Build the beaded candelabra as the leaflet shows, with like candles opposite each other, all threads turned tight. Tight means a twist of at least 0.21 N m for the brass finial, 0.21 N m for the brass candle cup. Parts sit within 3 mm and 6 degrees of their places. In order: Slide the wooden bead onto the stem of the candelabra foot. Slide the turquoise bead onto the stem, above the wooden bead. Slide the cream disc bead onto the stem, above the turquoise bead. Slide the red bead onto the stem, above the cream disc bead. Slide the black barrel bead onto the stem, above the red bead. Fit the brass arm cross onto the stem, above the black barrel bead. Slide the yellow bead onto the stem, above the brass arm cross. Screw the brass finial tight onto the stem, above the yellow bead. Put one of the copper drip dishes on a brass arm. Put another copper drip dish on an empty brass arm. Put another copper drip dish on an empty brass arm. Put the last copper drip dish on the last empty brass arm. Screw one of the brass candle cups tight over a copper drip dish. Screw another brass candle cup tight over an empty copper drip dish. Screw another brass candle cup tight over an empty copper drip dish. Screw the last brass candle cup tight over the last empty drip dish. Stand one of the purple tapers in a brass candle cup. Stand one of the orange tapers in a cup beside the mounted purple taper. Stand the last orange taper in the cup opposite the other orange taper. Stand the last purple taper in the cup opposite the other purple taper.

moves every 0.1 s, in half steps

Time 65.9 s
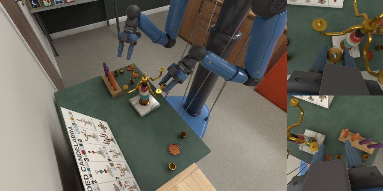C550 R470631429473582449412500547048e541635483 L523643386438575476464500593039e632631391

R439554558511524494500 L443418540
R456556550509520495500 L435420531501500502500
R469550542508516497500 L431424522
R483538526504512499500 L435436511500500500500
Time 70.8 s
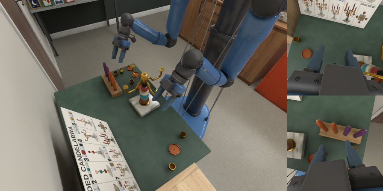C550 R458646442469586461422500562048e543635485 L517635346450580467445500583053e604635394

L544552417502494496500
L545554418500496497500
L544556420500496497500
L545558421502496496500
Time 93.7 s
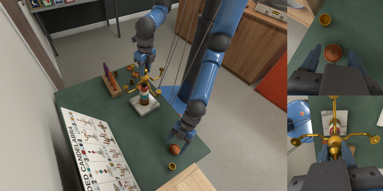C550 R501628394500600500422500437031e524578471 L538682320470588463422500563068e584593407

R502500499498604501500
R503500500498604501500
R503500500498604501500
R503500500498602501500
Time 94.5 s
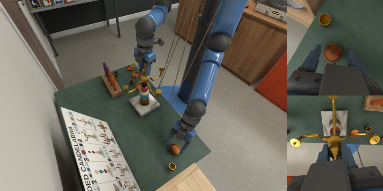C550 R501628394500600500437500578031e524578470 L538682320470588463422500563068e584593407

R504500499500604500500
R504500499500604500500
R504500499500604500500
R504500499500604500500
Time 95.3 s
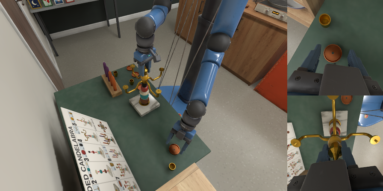C550 R501628394500600500578500562031e524578470 L538682320470588463422500563068e584593407

R503500498498604501500
R503500498498600501500
R503500498498582501500
R503498498498560501500
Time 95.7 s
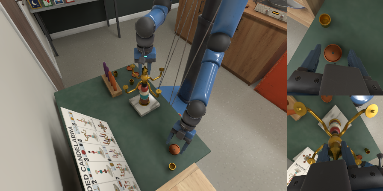C550 R501628394500600500600500499031e524578470 L538682320470588463422500563068e584593407

R503498498498534501500
hold
hold
R502500499500500500500
hold
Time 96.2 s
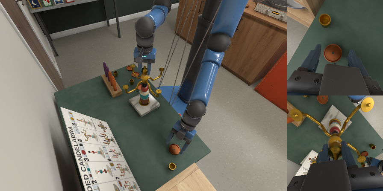C550 R501628394500600500599500489031e524578470 L538682320470588463422500563068e584593407

hold
hold
R502498499498478501510
R503498498498456501509
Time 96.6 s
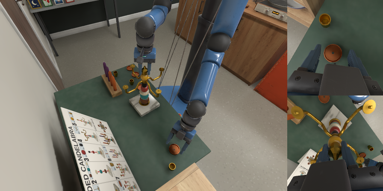C550 R501628394500600500600500500033e524578471 L538682320470588463422500563068e584593407

R503498498500428500500
R503498500500406500500
R501498502500398500500
R498500501500398500500
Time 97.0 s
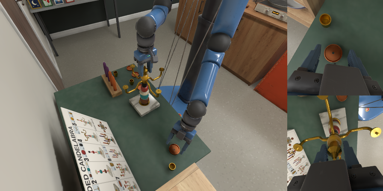C550 R502628394500600500577500564040e524578471 L538682320470588463422500563068e584593407

R498500501500396500500
R500498500500396500500
R500498500501396502500
R500498500500396500500
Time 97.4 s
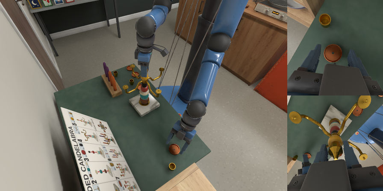C550 R502628394500600500508500600040e524578470 L538682320470588463422500563068e584593407

R501500502500398500500
R500500500500398500500
R500500500500396500500
R500498500500396500500
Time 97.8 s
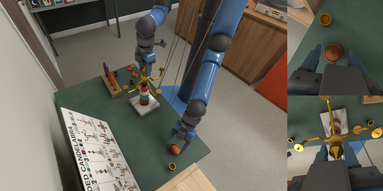C550 R502628394500600500435500576040e524578471 L538682320470588463422500563068e584593407

R500498500500396500500
R500500500501396502500
R501500502501398502500
R501498502500398500500
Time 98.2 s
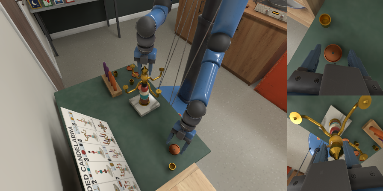C550 R502628394500600500400500508040e524578471 L538682320470588463422500563068e584593407

R500500500500396500500
R500500500500396500500
R500500500500396500500
R500498500500396500500
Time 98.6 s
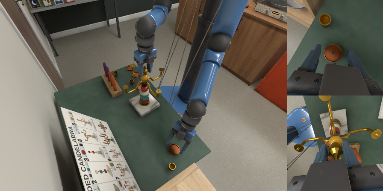C550 R502628394500600500424500435040e524578471 L538682320470588463422500563068e584593407

R500500500501396502500
R500500500501398502500
R501498502500398500500
R501498502500396500500
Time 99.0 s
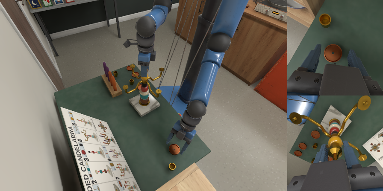C550 R502627394500600500493500400040e524578471 L538682320470588463422500563068e584593407

R498500501500396500500
R500500500500396500500
R500500500500396500500
R500500500500400500481
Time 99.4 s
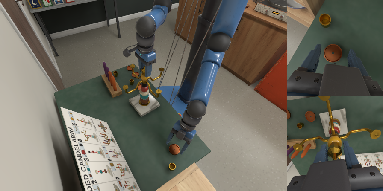C550 R502628394500600500566500425040e524578471 L538682320470588463422500563068e584593407

R500498500500418500500
R500498500500442500500
R500500500500486500500
R501500502500530500500
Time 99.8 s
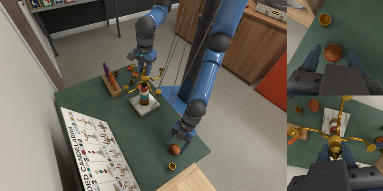C550 R501628394500600500584500445031e524578470 L538682320470588463422500563068e584593407

R503500500500568500500
R503500500500594500500
R504500499500602500500
R504500499500604500500
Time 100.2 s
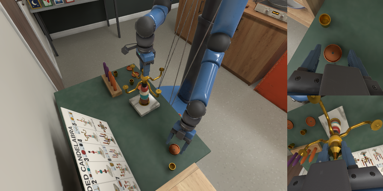C550 R501628394500600500530500405031e524578470 L538682320470588463422500563068e584593407

R504500499500604500500
R504500499500604500500
R504500499500604500500
R504500499498604501500
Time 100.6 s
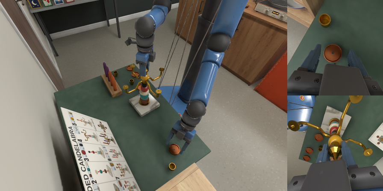C550 R501628394500600500454500411031e524578470 L538682320470588463422500563068e584593407

R504500499498606501500
R504500499498606501500
R503500498498604501500
R503500498498604501500
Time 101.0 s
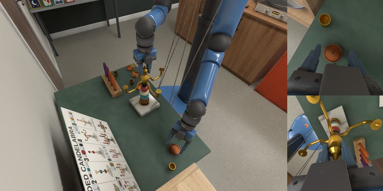C550 R501628395500600501404500470031e524578470 L538682320470588463422500563068e584593407

R503500498498604501500
R503500498498604501500
R503500498498604501500
R503500498498604501500
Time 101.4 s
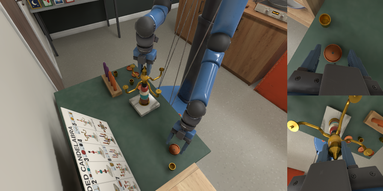C550 R501628395500600500411500546031e524578470 L538682320470588463422500563068e584593407

R503500498498606501500
R503500498498606501500
R503500498498604501500
R503500498498604501500
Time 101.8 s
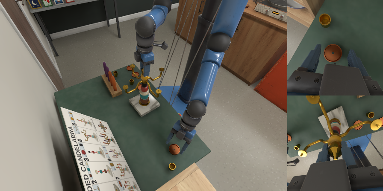C550 R502628394500600500471500596031e524578471 L538682320470588463422500563068e584593407

R502500499500606500500
R502500499500604500500
R502500499500604500500
R502500499500604500500
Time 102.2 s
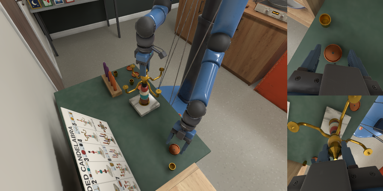C550 R502628394500600500548500588031e524578470 L538682320470588463422500563068e584593407

R502500499498604501500
R502500499498604501500
R503500500498604501500
R503500500498600501500
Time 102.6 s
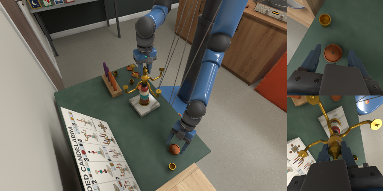C550 R501628394500600500596500528031e524578470 L538682320470588463422500563068e584593407

R503500500498582501500
R503500500498560501500
R503500500498534501500
hold
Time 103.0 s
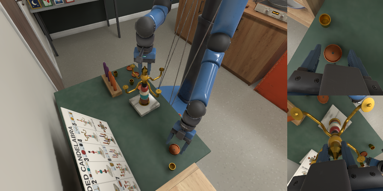C550 R501628394500600500600500490031e524578471 L538682320470588463422500563068e584593407

hold
R503500500500480500510
R503500500500456500509
R503500500500428500500
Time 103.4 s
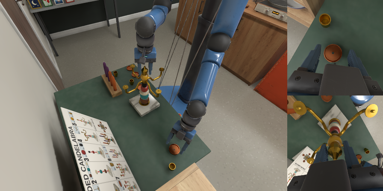C550 R502628394500600500599500513041e524578471 L538682320470588463422500563068e584593407

R502498499500406500500
R500498500500398500500
R498500501500398500500
R498500501500398500500
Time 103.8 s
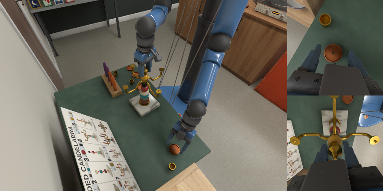C550 R502628394500600500562500578040e524578471 L538682320470588463422500563068e584593407

R500500500500396500500
R500500500500396500500
R501500502500398500500
R501498502500398500500
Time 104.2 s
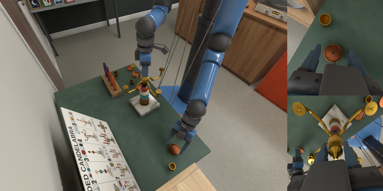C550 R502628394500600500489500599040e524578471 L538682320470588463422500563068e584593407

R500498500500396500500
R500500500500396500500
R500500500501396502500
R500500500501398502500
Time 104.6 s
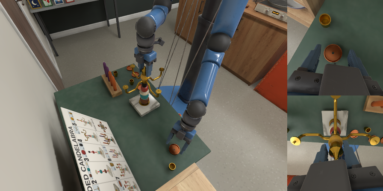C550 R502628394499600500421500562040e524578471 L538682320470588463422500563068e584593407

R500498500500398500500
R500500500500396500500
R501500502500396500500
R501500502500398500500
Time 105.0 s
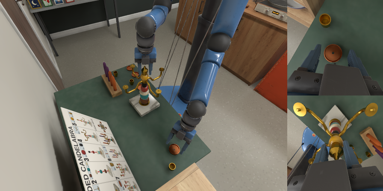C550 R502628394500600500401500488040e524578471 L538682320470588463422500563068e584593407

R500500500500398500500
R500500500500396500500
R500498500501396502500
R500498500501396502500
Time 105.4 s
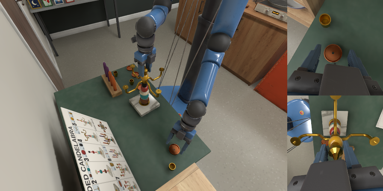C550 R502628394499600500439500421040e524578471 L538682320470588463422500563068e584593407

R500498500500396500500
R500500500500398500500
R501500502500398500500
R501500502500396500500
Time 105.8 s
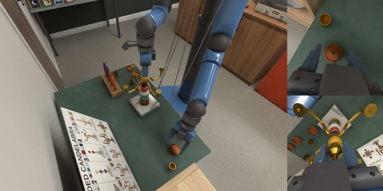C550 R502628394500600500512500401040e524578471 L538682320470588463422500563068e584593407

R500500500500396500500
R500500500500396500500
R500498500500400500481
R500498500500418500500
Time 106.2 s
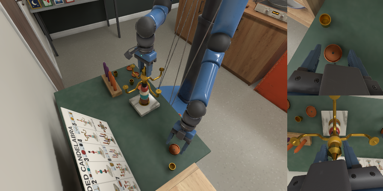C550 R502628394500600500577500437040e524578471 L538682320470588463422500563068e584593407

R500498500500442500500
R500500500500486500500
R500500500500530500500
R503500500500568500500
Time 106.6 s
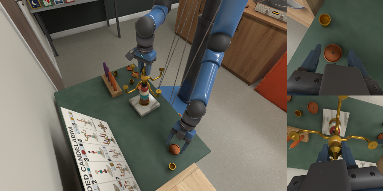C550 R501628394500600500577500436031e524578470 L538682320470588463422500563068e584593407

R503500500500594500500
R504500499500602500500
R504500499500604500500
R504500499500604500500
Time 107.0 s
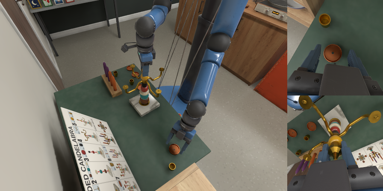C550 R501628394500600500511500401031e524578470 L538682320470588463422500563068e584593407

R504500499500606500500
R504500499500606500500
R504500499498604501500
R504500499498604501500
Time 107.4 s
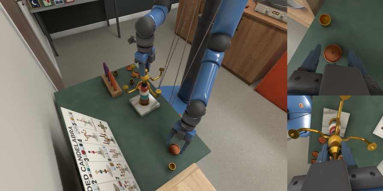C550 R501628394500600500437500422031e524578471 L538682320470588463422500563068e584593407

R504500499500604500500
R503500498500604500500
R503500498498606501500
R503500498498604501500
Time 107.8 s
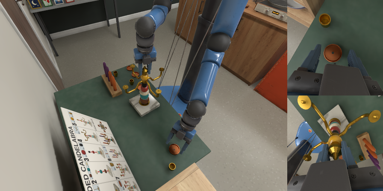C550 R501628395500600500401500490031e524578470 L538682320470588463422500563068e584593407

R503500498498604501500
R503500498498604501500
R503500498498606501500
R503500498498606501500
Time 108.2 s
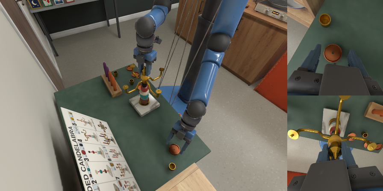C550 R501628395500600500423500563031e524578470 L538682320470588463422500563068e584593407

R503500498498604501500
R503500498498604501500
R503500498500604500500
R502500499500604500500
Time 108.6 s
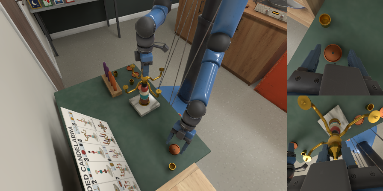C550 R502628394500600500490500599031e524578471 L538682320470588463422500563068e584593407

R502500499500604500500
R502500499500606500500
R502500499498604501500
R502500499498604501500
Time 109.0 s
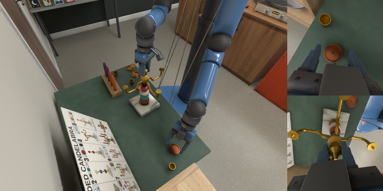C550 R502628394500600500564500577031e524578470 L538682320470588463422500563068e584593407

R502500499498604501500
R502500499498604501500
R503500500498600501500
R503500500498582501500
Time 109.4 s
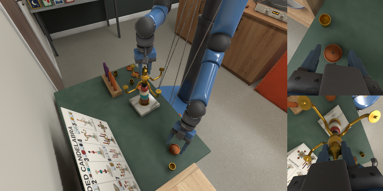C550 R501628394500600500599500512031e524578470 L538682320470588463422500563068e584593407

R503500500498560501500
R503500500498534501500
hold
hold
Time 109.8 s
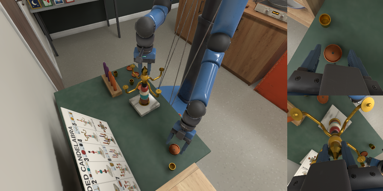C550 R501628394500600500600500490031e524578471 L538682320470588463422500563068e584593407

R503500500500480500510
R503500500500456500509
R503500500500428500500
R503500500500406500500
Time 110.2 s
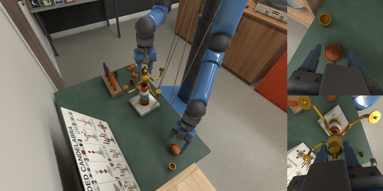C550 R502628394500600500595500530040e524578471 L538682320470588463422500563068e584593407

R502500499500398500500
R500500500500396500500
R500498500500396500500
R498500501500396500500
